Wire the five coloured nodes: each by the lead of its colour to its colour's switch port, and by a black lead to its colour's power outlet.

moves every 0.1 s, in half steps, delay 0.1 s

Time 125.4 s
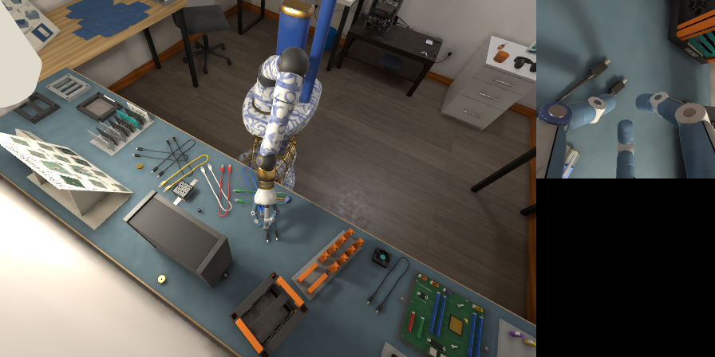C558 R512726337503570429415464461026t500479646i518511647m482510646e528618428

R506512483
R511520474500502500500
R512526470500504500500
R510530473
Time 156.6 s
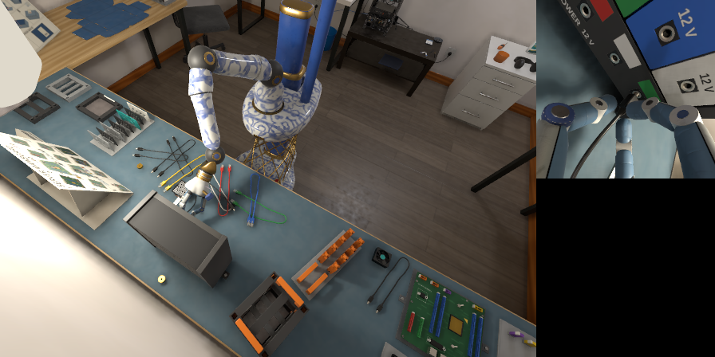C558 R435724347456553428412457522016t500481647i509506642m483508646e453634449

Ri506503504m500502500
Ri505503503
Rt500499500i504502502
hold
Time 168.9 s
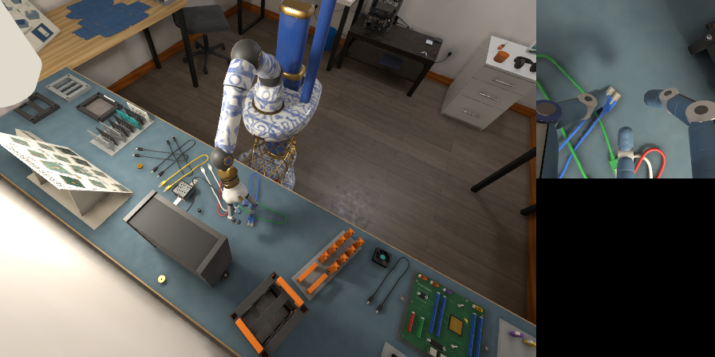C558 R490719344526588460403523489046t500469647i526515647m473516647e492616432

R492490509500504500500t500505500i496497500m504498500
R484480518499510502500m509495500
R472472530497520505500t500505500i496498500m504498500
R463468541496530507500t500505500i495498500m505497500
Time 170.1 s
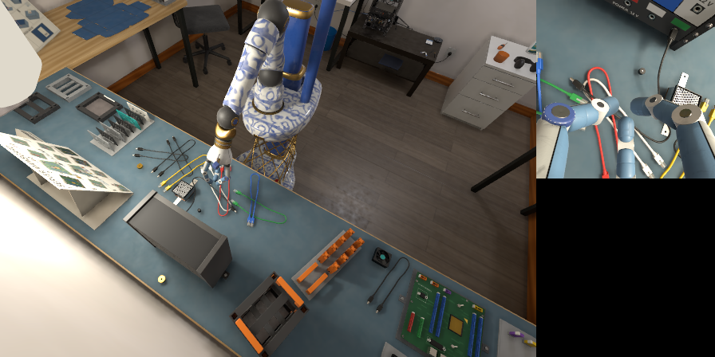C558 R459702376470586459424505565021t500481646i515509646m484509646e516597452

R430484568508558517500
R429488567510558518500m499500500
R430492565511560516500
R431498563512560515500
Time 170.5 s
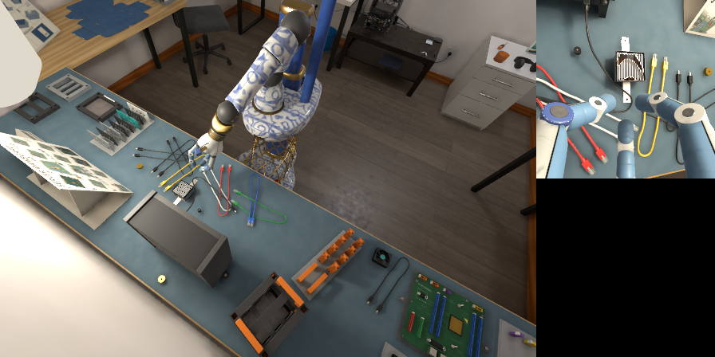C558 R444700391449584481457494590025t500480647i517510647m482510647e531604443

R428504564515560514500
R430510565516558512500
R426518567517558510500
R425524569516558508500
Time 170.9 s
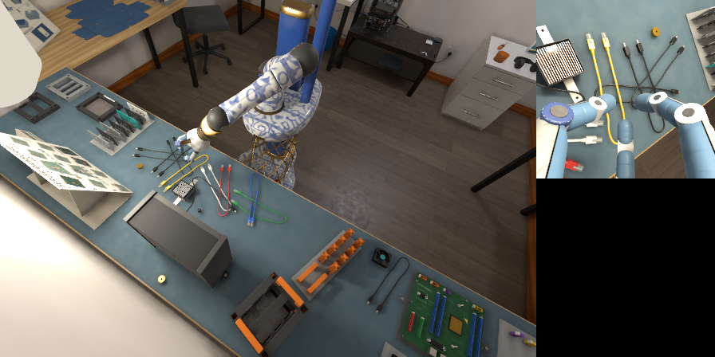C558 R429701406442580514499482598025t500480647i517510647m482510647e535621427

R424532571516558505500
R426540572517558503500
R426548572516554500500
R432552569514550499500
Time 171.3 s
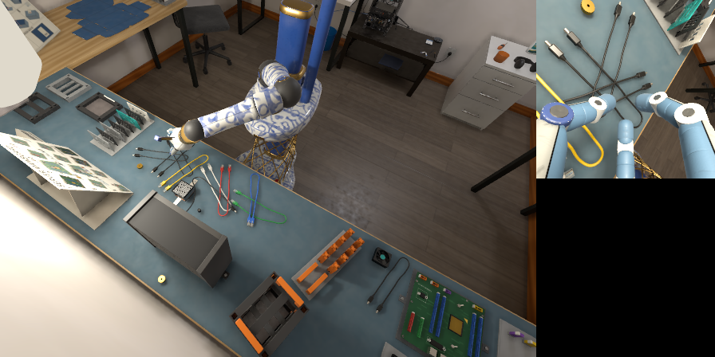C558 R414709422453575546539471587025t500480647i517510647m482510647e519640413

R441556562512542500500
R450556554510532499500
R464554544506522499500
R475548534503514499500
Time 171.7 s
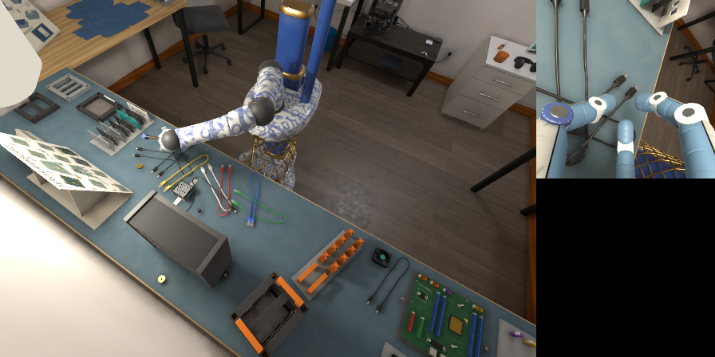C558 R404720434467571562560465572025t500480647i517510647m482510647e501654410

R484538523
R492526514500502500500
R496512507
R499504502
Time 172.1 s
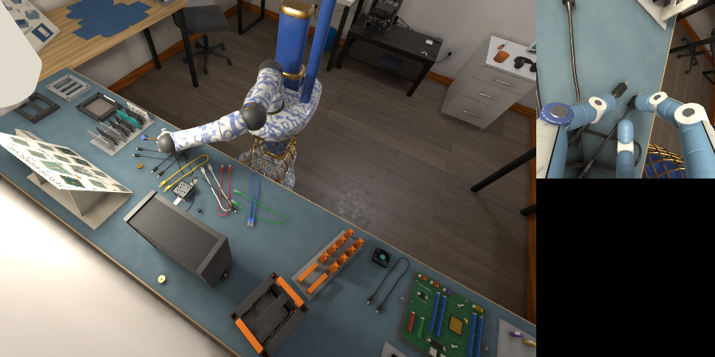C558 R401726437469571563562464570025t500480647i517510647m482510647e497658410

hold
hold
R496504507497500498500
R491510515495500497500
R488516523493498496500
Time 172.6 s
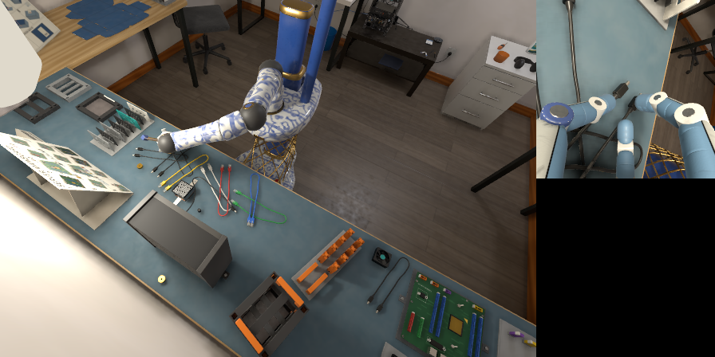C558 R401727438470572562562465571025t500480647i517510647m482510647e496657410

R486522527491498495500
R486526527490498496500
R487528520492498498500
R494522513
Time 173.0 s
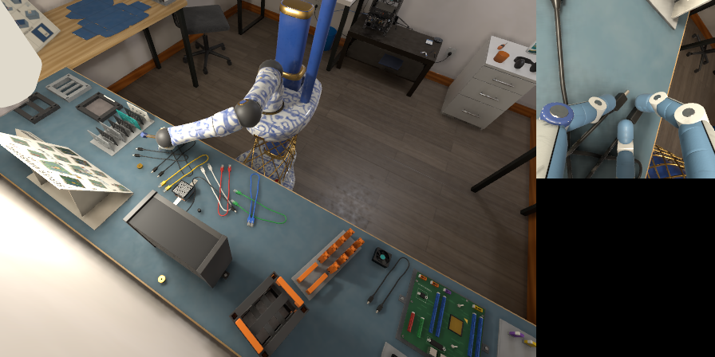C558 R398733443471576558560467573025t500480647i517510647m482510647e491656412

R499518506498500499500
R501512503
hold
Rt500498501
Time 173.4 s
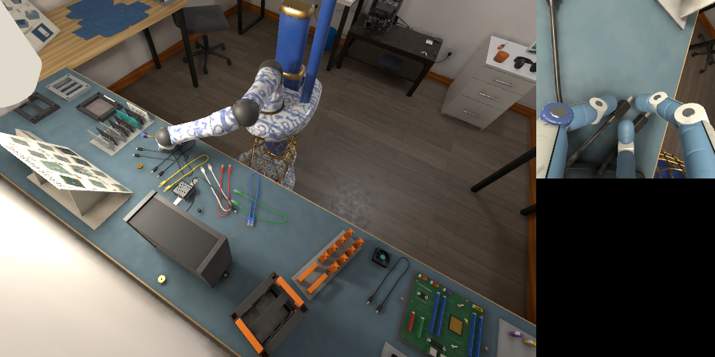C558 R397734444471577556559469574024t500481646i517510647m483511646e491656412

Rt500497502
hold
R502508501t500496502
Rt500500501i497498499m501498500
R502506501t500503501i495497500m503497500
Rt500503501
Rt500504500i496498500m504497500
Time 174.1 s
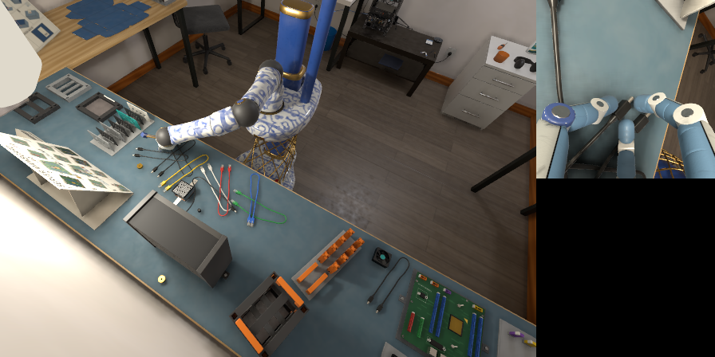C558 R397734444471577556559469574018t500484646i514508647m485509647e491656412

Rt500504500i497498500m504497500
Rt500501500i498499499m501499499
Rt500505498i492496496m507495496
Rt500510495i486492492m513491492
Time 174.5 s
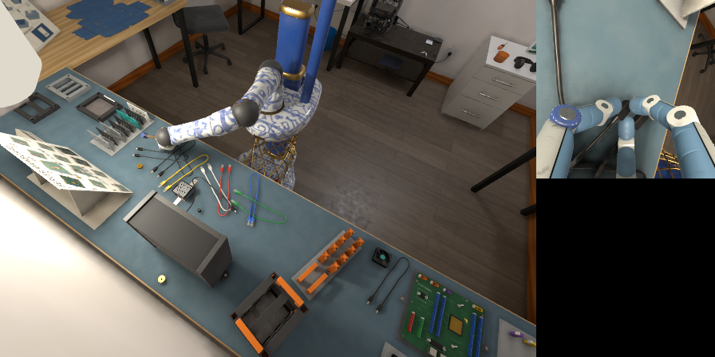C558 R397735444471577556559468574012t500486646i511506646m487508647e491656412

Rt500513494i485491491m516490491
Rm515490491
hold
hold
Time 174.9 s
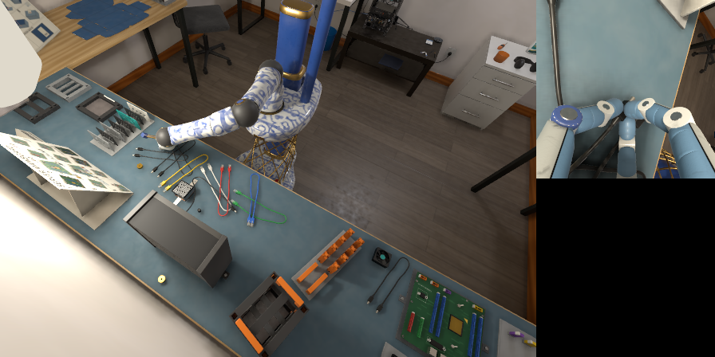C558 R397735444471577557559468574006t500489646i506504644m489508646e491656412

R495500511
R487496525
R476490544
R468484556
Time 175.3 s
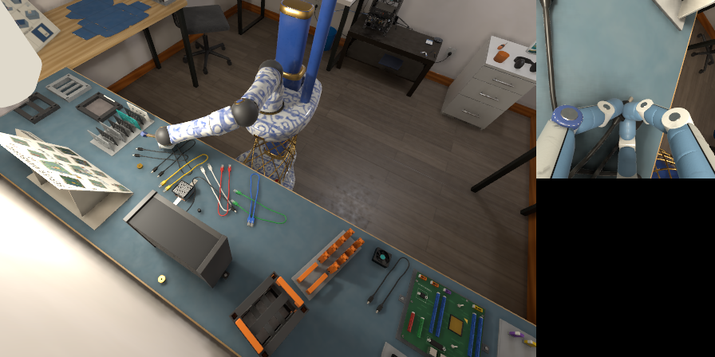C558 R396734447471577557559468574004t500489646i503502643m489509646e488655413

R462478570t500507497i496498498m509492495
R457470582i497498498
R457450577
R468426560t500506497i497498499m509493495
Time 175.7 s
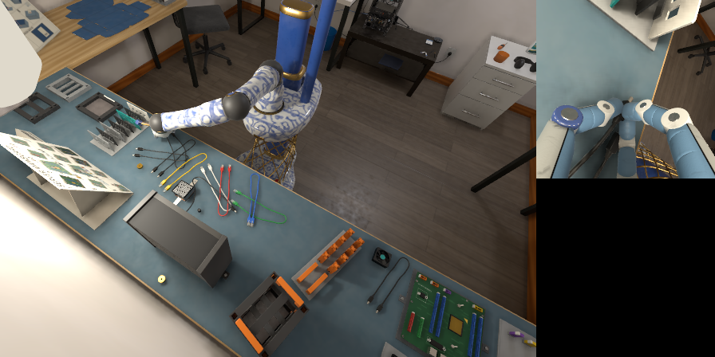C558 R388729462472578556559468574004t500488646i504502643m489509646e479649418

R481402535i498499499m508493495
R493392512t500505497i499499499m507494496
R498388496
R502386489t500506497i498499499
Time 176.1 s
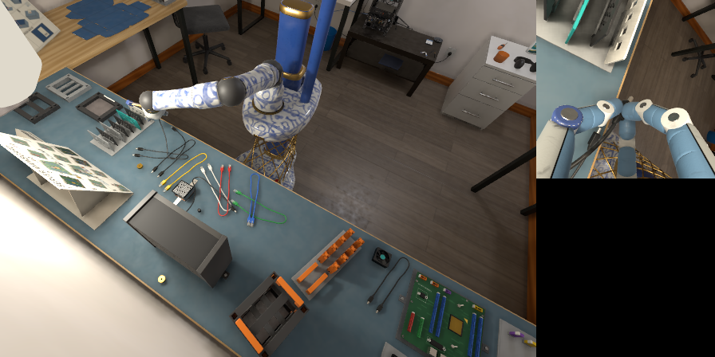C558 R384708469471578556559468574005t500488646i504502643m489509646e480637422

R505386484502500501500t500508496i496498498m510492494
R507388481t500510495i493497496m512491492
R509390477m513491492
R508390475m512491492
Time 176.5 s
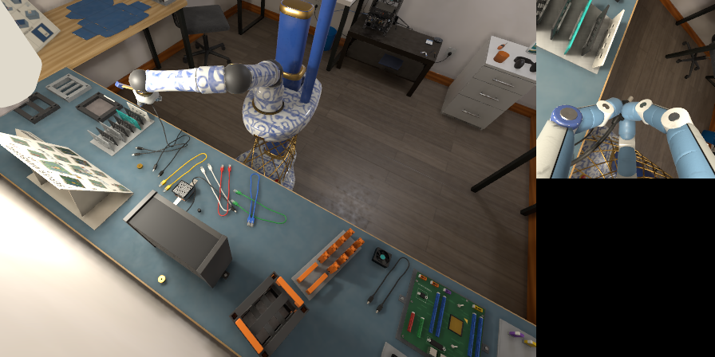C558 R386684465471577556559468574004t500488646i503502643m489508646e485628426

R510392473
R510392473
R512394472
R512392470
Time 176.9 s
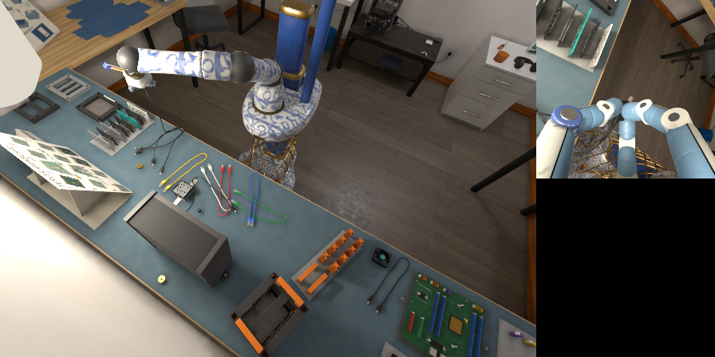C558 R388662460471577556559468574004t500488646i503502643m489508646e487621430

R512396470
R511402471501500498500
R510412473
R507424476
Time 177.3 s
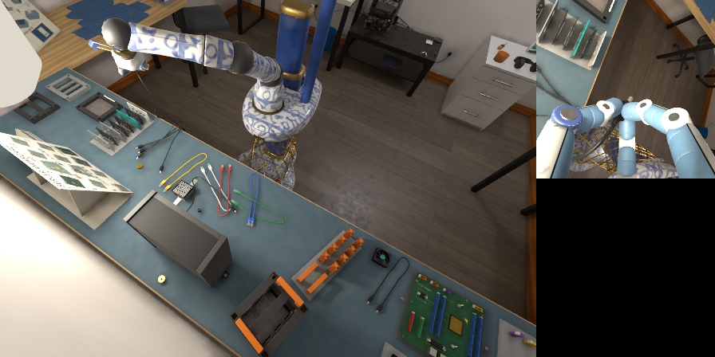C558 R390642454471577557559468574004t500488646i503502643m489508646e484618434

R506442483
R506458487
R505464489
R504468490
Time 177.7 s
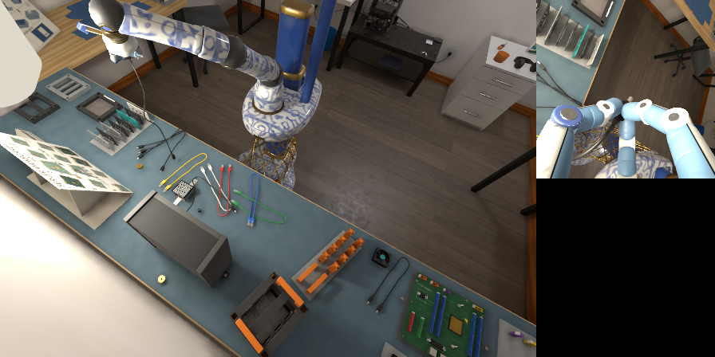C558 R392628450471577557560468574004t500488646i503502643m489508646e477618439

R501480494
hold
R500500500t500506497i498499499m508493495
hold
